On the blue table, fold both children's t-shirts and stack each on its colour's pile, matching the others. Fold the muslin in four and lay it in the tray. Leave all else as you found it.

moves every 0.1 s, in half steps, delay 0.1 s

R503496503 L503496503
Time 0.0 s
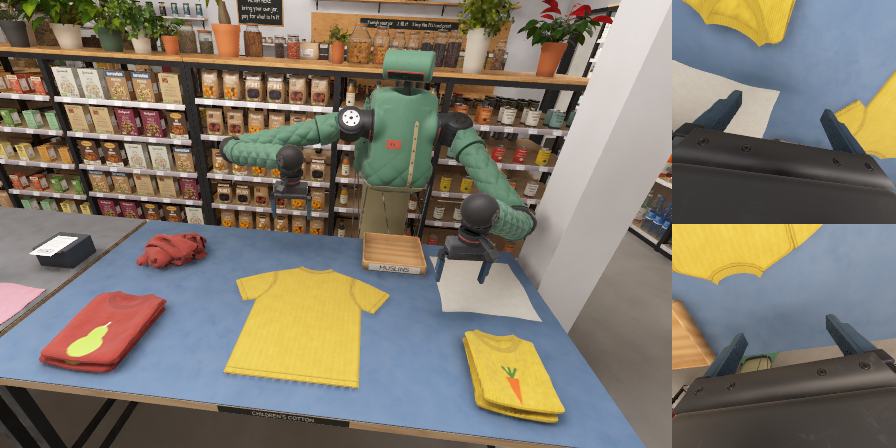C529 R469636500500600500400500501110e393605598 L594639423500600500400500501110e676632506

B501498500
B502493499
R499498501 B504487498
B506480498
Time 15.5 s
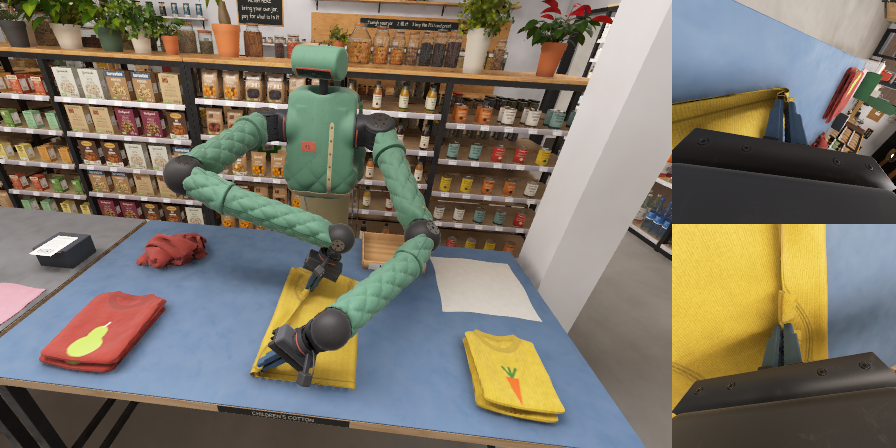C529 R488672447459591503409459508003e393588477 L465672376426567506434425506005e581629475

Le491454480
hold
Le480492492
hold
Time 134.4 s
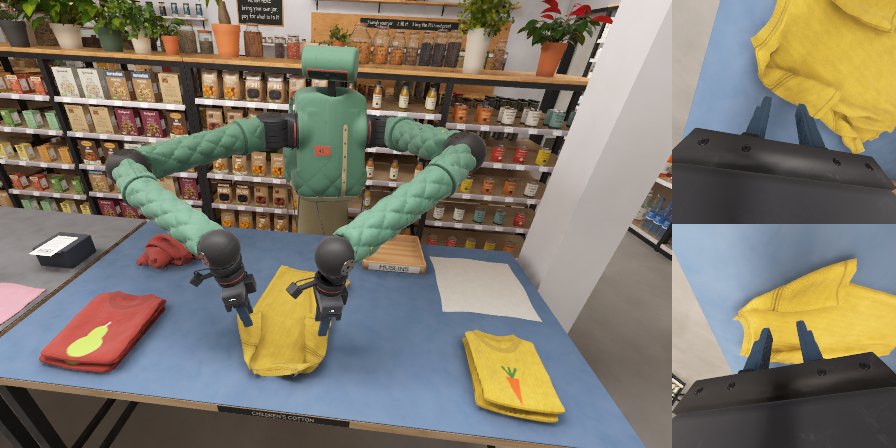C529 R454655401519598501473504596038e347586484 L501651392489599502473495596038e599556473

R501498574493470504500 L523492562501472496500
R501500576493470504500 L523496565501470496500
R502498575494472506500e483496517 L523496565501470496500e517478511
R502500578494470506500 L520498568501470496500e513476510
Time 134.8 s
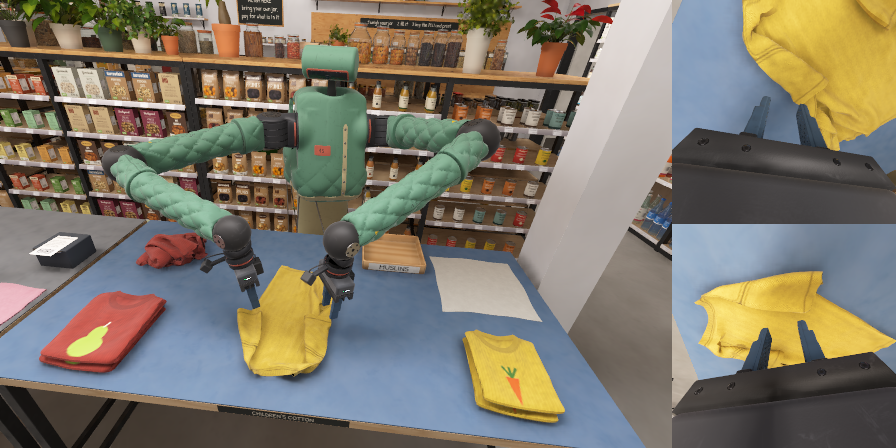C529 R453656416516599499452508588038e341585490 L506650405491600501452495588038e607549478

R503500579496470507503 L517496568501472496503e513478510
R506504579497470506500 L516500569503472497500e511484508
R509506579500470506500 L517502568503470497500
R512510579500468506500 L516506572501470496500
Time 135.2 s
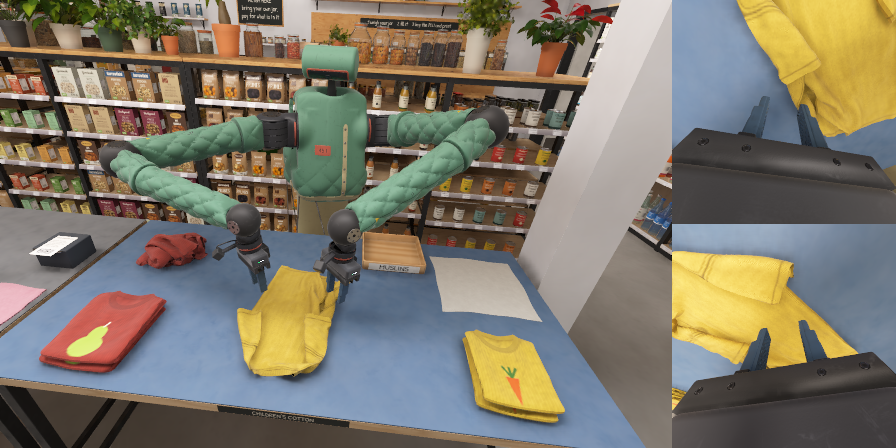C529 R454657433512599499434509574041e338585494 L510651419494600500434496575041e612541482

R516512578500470506500 L513506572500472497500e504484507
R519514580499470507500 L515512573501470499500e504486507
R522516580499470507500 L513512575503470497500
R525518580500470506500 L512514576501470496500
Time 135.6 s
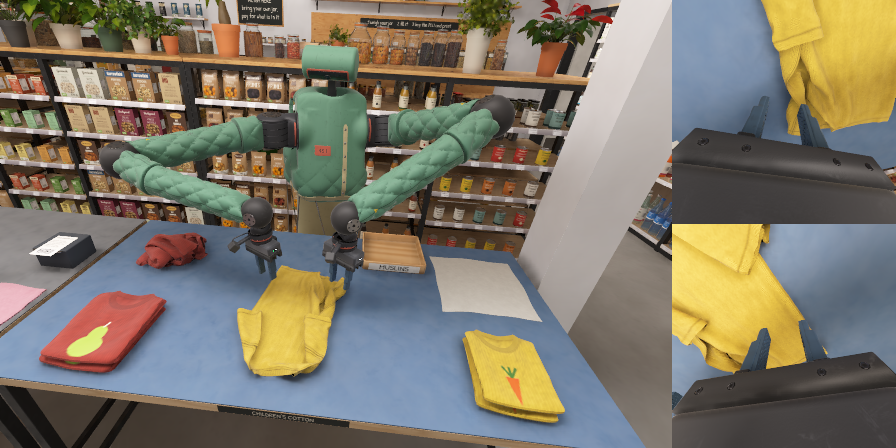C529 R457660450507600500418506557041e337586495 L513653435496600499419497558041e614536485

R526520579500470506500 L512514576500470497500e500490503
R526522579497470506500 L511518578501472499500e496490501
R526522573499472504500 L508518572501474499500
R523518565500476506500 L506516562501478496500
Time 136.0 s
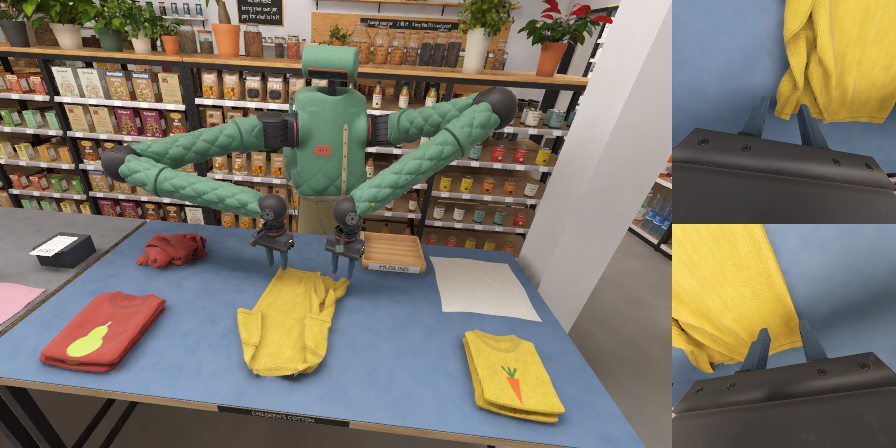C529 R462665467503600500407503537041e340589492 L514657451498600499408499539041e614531486

R519512549499482504500e521508479 L505510549501482499500
R513508532500488503500 L503508534501488499500
R510504521501492501500 L503504523501492499500
hold
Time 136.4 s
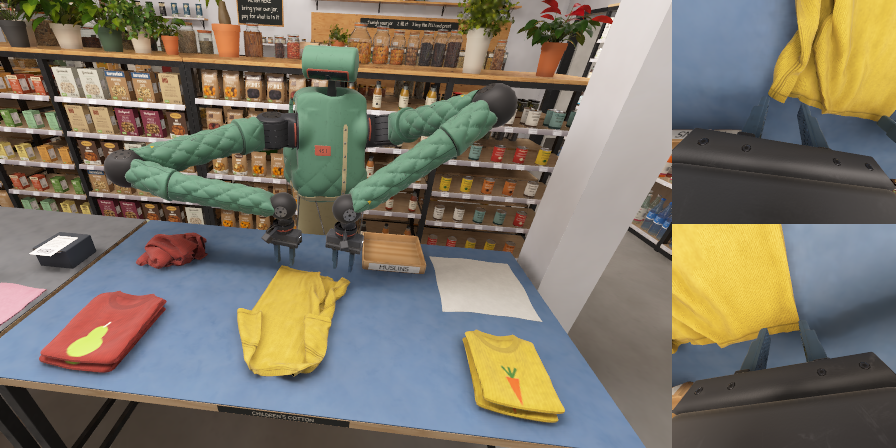C529 R466668476500600500403500526041e343590489 L515660460500600500404500529041e614530487

R501498504 L501498504
L501498504
hold
hold
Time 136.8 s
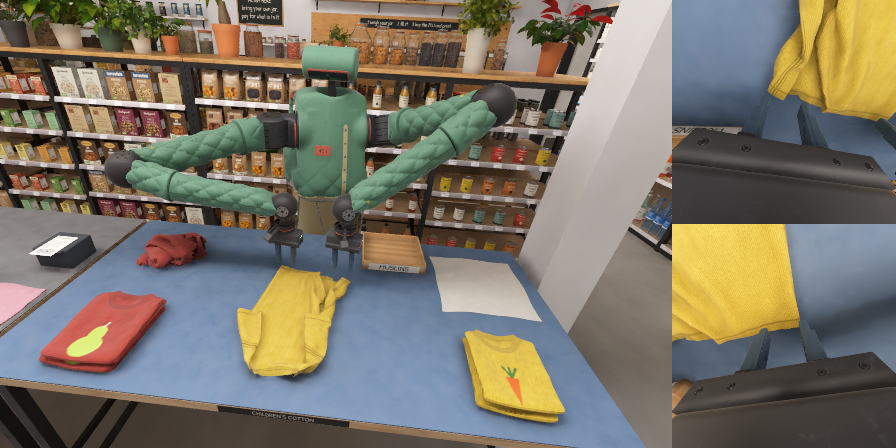C529 R466668477500600500403500524041e343591489 L515660461500600500404500527041e614530487

hold
R501498501 L501498501
R501500501 L500500500
hold
hold
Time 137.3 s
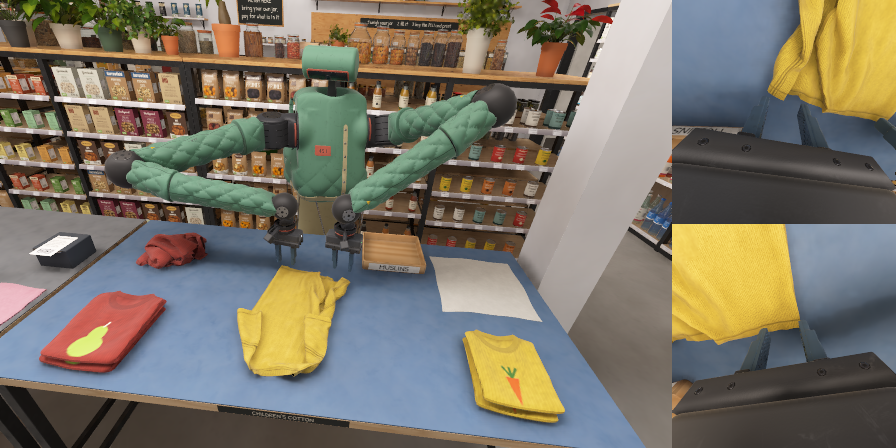C529 R466669476500600500403500524041e343591489 L515661461500600500404500527041e613531486

hold
R501500501 L503504500499502501500
R501504499 L504510496499504501500
R500510497 L506520491500508500500e493522487
R500514497 L506526489500510500500e490530485
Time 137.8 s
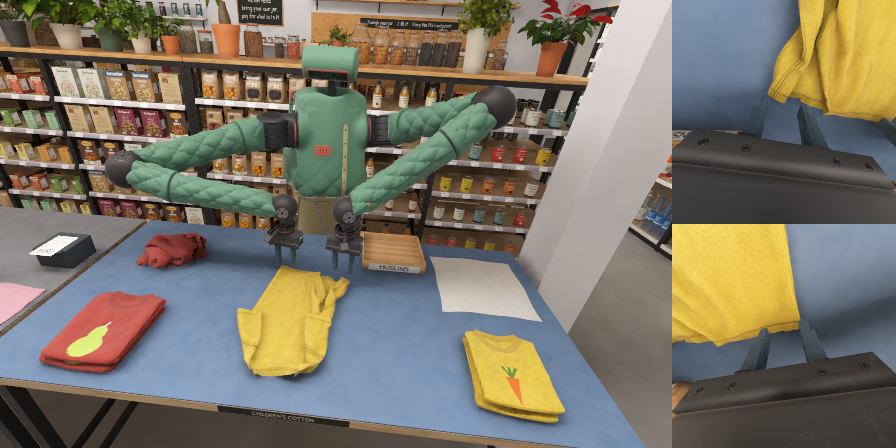C529 R466670476500600500403500524041e343591489 L515663459500600500405500530041e613532485

R499516499 L503530489500510500500e510552484
R500518500 L501530493500510500500e518570484
R503516500 L504530496500508500500e515560487
R501516501 L503530500499506501500
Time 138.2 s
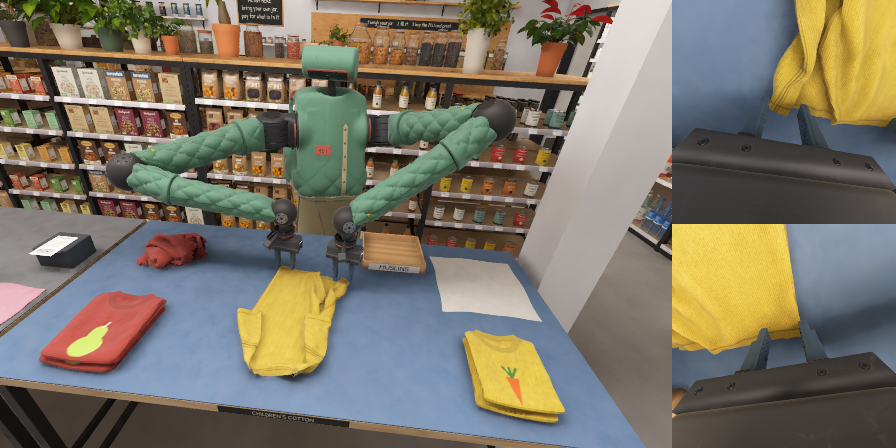C529 R466674475500600500403500524041e344593489 L516670457500600501407500536041e615540484

R501514501 L501530501
R500514503 L500530503499502499500
R500512503 L500524503
R501510501500500500497 L500516503
